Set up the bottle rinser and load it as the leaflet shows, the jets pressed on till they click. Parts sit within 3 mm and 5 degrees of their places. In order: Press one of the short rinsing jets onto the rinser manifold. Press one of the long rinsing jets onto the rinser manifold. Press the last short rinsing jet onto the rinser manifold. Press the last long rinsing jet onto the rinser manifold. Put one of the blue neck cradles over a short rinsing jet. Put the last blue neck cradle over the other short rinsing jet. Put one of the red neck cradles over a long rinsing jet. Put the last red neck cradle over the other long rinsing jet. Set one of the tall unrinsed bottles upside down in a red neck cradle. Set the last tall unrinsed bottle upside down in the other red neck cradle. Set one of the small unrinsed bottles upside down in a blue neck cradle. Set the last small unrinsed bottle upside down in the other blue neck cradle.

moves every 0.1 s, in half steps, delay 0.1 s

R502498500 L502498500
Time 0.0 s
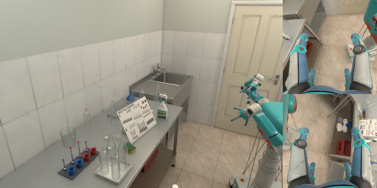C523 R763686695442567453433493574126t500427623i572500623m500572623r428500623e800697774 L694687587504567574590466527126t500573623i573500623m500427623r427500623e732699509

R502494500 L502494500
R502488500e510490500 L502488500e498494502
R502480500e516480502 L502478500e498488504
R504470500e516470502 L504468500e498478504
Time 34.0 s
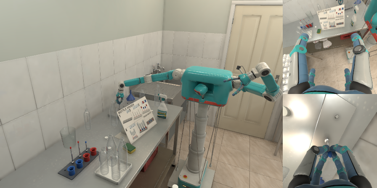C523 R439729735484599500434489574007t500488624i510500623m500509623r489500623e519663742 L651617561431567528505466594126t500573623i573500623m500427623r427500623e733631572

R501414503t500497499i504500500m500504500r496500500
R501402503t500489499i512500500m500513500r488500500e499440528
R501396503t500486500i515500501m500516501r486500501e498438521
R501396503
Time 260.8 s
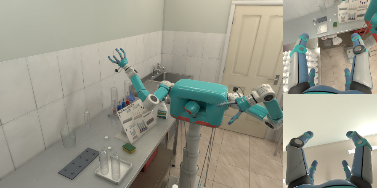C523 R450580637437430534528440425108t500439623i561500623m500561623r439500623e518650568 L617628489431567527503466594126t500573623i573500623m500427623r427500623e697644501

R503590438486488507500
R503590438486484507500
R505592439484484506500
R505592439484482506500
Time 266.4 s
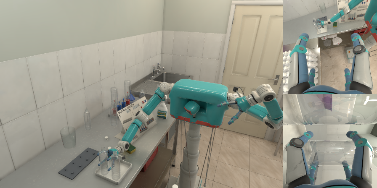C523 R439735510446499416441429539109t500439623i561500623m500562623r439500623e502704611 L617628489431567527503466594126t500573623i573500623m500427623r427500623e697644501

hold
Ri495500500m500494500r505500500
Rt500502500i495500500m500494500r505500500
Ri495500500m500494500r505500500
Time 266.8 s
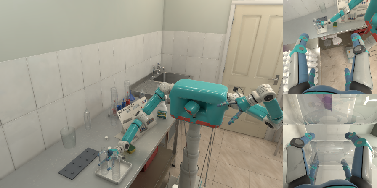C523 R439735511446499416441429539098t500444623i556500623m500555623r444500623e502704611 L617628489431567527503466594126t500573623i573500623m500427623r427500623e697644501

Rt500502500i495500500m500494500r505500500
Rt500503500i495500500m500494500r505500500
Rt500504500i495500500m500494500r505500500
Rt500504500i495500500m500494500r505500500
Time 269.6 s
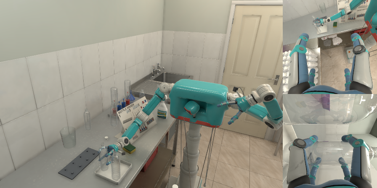C523 R439726511445499416441429539079t500452623i547500623m500545623r456500623e503707615 L617628489431567527503466594126t500573623i573500623m500427623r427500623e697644501

R485470504496500498500i487498499m499488499r512498499
R483462503496500498500i487498499m499488499r512498499
R482458505496500498500i487498499m499488498r512498498
R484458506495500498500i487498499m499488498r512498498
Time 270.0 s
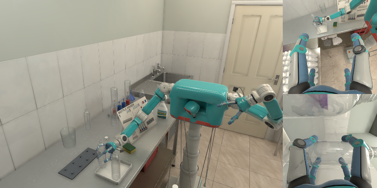C523 R435719511445498416441431541079t500452623i547500623m500545623r455500623e502706616 L617628489431567527503466594126t500573623i573500623m500427623r427500623e697644501

R484458506i487498499m499488498r512498498
R485460504496500498500i487498499m499488499r512498499
R488462503495500498500i487497499m499488499r512498499
R488464503i487497499m499488499r512497499
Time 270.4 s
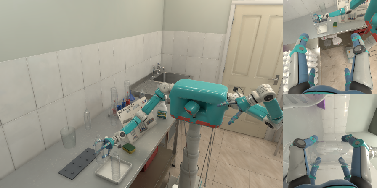C523 R432712512445496416440432543079t500452623i547500623m500545623r456500623e501706616 L617628489431567527503466594126t500573623i573500623m500427623r427500623e697644501

R489464506496502500500i487497499m499488499r512497498
R491464505496502500500i487497499m499488499r512497498
R492466503496502498500i487497499m499488499r512497498
R491468505496502498500i487497499m499488499r512497498e520506480
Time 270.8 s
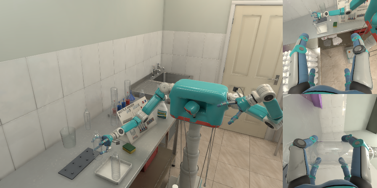C523 R429704513444494417440434546079t500452623i547500623m500545623r456500623e502706615 L617628489431567527503466594126t500573623i573500623m500427623r427500623e697644501

R491466505496502498500i487497499m499488499r512497499e519504478
R489462506495502498500i487497499m499488499r512497499e520504474
R488456508495502498500i488497499m499488499r512497498e522502470
R485444509493504497500i488497499m499488499r512497498
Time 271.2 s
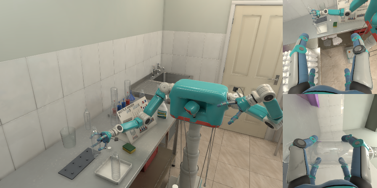C523 R427698514443492418440437548079t500452623i547500623m500545623r456500623e507707610 L617628489431567527503466594126t500573623i573500623m500427623r427500623e697644501

R482430512491506496500i488497499m499488499r512497498
R483426514491508496500i488497499m499489499r512497498e507490475
R485426515491510496500t500508499i488497499m499489499r512497498e502488481
R486426516491512496500i488497499m499489499r512497498e498488484
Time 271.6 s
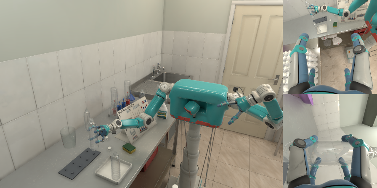C523 R422683516439489422441442555079t500452623i547500623m500545623r456500623e510706603 L617628489431567527503466594126t500573623i573500623m500427623r427500623e697644501

R489424515488512497500i488497499m499489499r512497499e501486483
R491424516488514497500i488497499m499489499r512497499e503486477
R492422518488518497500i488497499m499489499r512497499e520482459
R494428519488518497500i488497499m499489499r512497499e539474436
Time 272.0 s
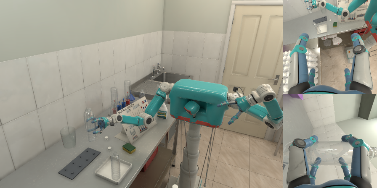C523 R420667520431484429445448565079t500453623i547500623m500545623r456500623e510703599 L617628489431567527503466594126t500573623i573500623m500427623r427500623e697644501

R498444514490514498500i488497499m499489499r513497499e552466427
R499456513494512499500i488497499m499489499r513497499e553458425
R498462510494512499500i488497499m499489499r513497498e551450429
R500460511494514499500i488496499m499489499r512497498e550440432
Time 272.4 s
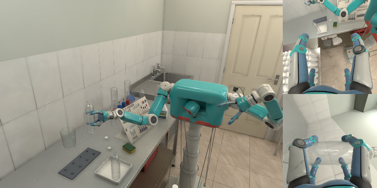C523 R418656524424480438452453574079t500453623i547500623m500545623r456500623e519696585 L617628489431567527503466594126t500573623i573500623m500427623r427500623e697644501

R501456512492516499500i488496499m499489499r513497498e548430436
R501442512490520498500i488496499m499489499r512497498e545418439
R499418513487524499500i488496499m499489499r512497498e536406444
R494390515485526500500i488496499m499489499r512496498
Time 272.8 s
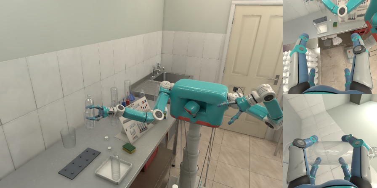C523 R417646526416478451462459583079t500453623i547500623m500545623r456500623e529681571 L617628489431567527503466594126t500573623i573500623m500427623r427500623e697644501

R491368516485524500500i488496499m499489499r512496498
R489356519483518499500i488496499m499489499r512496498
R488364521482512501500i488496499m499489499r513496498e487406490
R491382520486506502500t500508499i488496499m499489499r513496498e476438500
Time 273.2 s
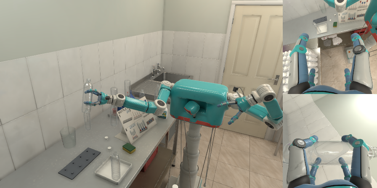C523 R415619530410473467475470592079t500453623i547500623m500545623r456500623e532658563 L617628489431567527503466594126t500573623i573500623m500427623r427500623e697644501

R491404520488502501500i488496499m499489499r512496498e472460505
R492414523491500500500i488496499m499489499r512496499e470476509
R493418525491500500500i488496499m499490499r513496499e467482511
R494416528488498501500i488496499m499490499r513496499e461486513
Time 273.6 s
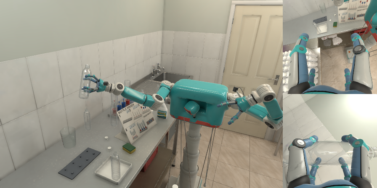C523 R413601534409469470477477595078t500453623i547500623m500545623r456500623e526648564 L617628489431567527503466594126t500573623i573500623m500427623r427500623e697644501

R494412534488498501500i488496499m499490499r513496498e452492520
R494418539488498501500i488496499m499490499r513496498e443500525
R496422540488496501500i488496499m498490499r513496498e441498529
R496428538491496500500i488496499m498490499r513496498e439496534
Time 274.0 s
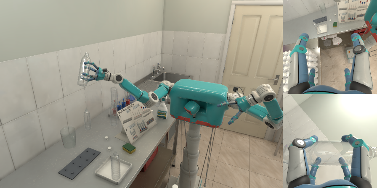C523 R412581541411465472476485596079t500453623i547500623m500545623r456500623e517645569 L617628489431567527503466594126t500573623i573500623m500427623r427500623e697644501

R498432539491496500500t500509500i488496499m498490499r513496498e439496539
R498432543490494502500i488496499m498490499r513496498e437492544
R499432548488494501500i488496499m498490499r513496498e433486551
R500432550489492500500i488496499m498490499r513496498e438480556
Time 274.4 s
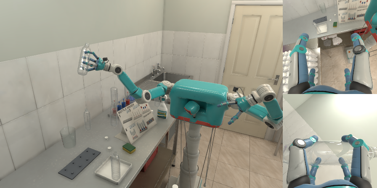C523 R412567549412462471472491596078t500453623i547500623m500545623r456500623e504644577 L617628489431567527503466594126t500573623i573500623m500427623r427500623e697644501

R501436553491492500500i488496499m498490499r513496498e445474554
R502436555490492502500i488496499m498490499r513496498e451474557
R502442555491492500500i488496499m498490499r513496498e457474558
R501446557491490500500i488496499m498490499r513496498e461474557
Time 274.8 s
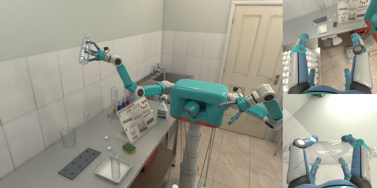C523 R413555557414460469467497594078t500453623i547500623m500545623r456500623e492639589 L617628489431567527503466594126t500573623i573500623m500427623r427500623e697644501

R503450558491490500500i488496499m498490499r513496498e466476557
R504452556491490500500i488496499m498490499r513496498e471476555
R504456556491488500500i488496499m498490499r513496498e475474552
R504462556491488500500i488496499m498490499r513496498e478478549
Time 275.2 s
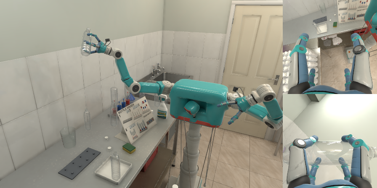C523 R413545569416458465460503592078t500453623i547500623m500545623r456500623e485633601 L617628489431567527503466594126t500573623i573500623m500427623r427500623e697644501

R504466556492488499500i488496499m498490499r513496498e483484547
R503468552494488499500i488496499m498490499r513496498e487480540
R505472548494490499500t500509499i488496499m498490499r513496498e491488535
R505478544494490499500i488496499m498490499r513496498e491490531
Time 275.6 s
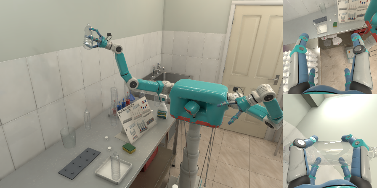C523 R414537581420456459451508587078t500453623i547500623m500545623r456500623e481628610 L617628489431567527503466594126t500573623i573500623m500427623r427500623e697644501

R503482538494490499500i488496499m498490499r513495498e493492525
R502484534496492500500i488496499m498490499r513495498
R503488528496494498500i488496499m498490499r513495498
R505490524496494498500i488496499m498490499r513495498
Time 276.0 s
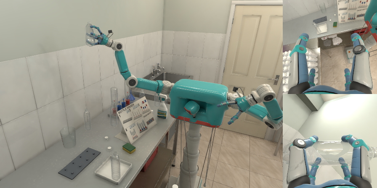C523 R414534588422455456446512583078t500453623i547500623m500545623r456500623e480626616 L617628489431567527503466594126t500573623i573500623m500427623r427500623e697644501

R503492519i488496499m498490499r513495498
R502494514498498499500t500508499i488496499m498490499r513495498
Ri488496499m498490499r513495498
R503496503499498502500t500509499i489496499m498490499r513495498
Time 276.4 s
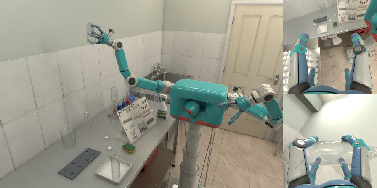C523 R415533591423455455444514582078t500453623i547500623m500545623r456500623e479625618 L617628489431567527503466594126t500573623i573500623m500427623r427500623e697644501

R501496503i489496499m498490499r513495498
R498496504500500500500i489496499m498490499r513495498
Ri489496499m498490499r513495498
R502496505i489496499m498490499r513495498
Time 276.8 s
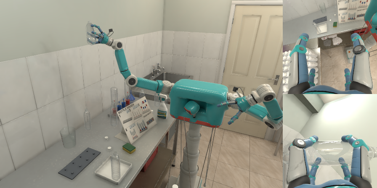C523 R415533591423455454444514581078t500453623i547500623m500545623r456500623e479625618 L617628489431567527503466594126t500573623i573500623m500427623r427500623e697644501

R504490519498502499500i489496499m498490499r513495498
R506478555492502499500i489496499m498490499r513495498
R513462604482502496500i489496499m498490499r513495498e496480538
R520450662470504493500i489496499m498490499r513495498e497472556
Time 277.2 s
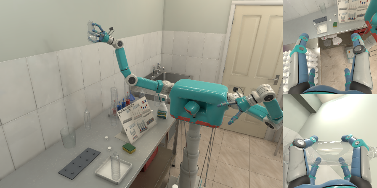C523 R415531596423454456444516582078t500453623i547500623m500545623r456500623e479624620 L617628489431567527503465594126t500573623i573500623m500427623r427500623e697644501

R527452720452504490500i489496499m498490499r513495498e499472567
R534470745433500483500i489496499m498490499r513495498
R537494733419496480500i489496499m498490499r513495498
R533516703411492478500i489496499m498490499r513495498
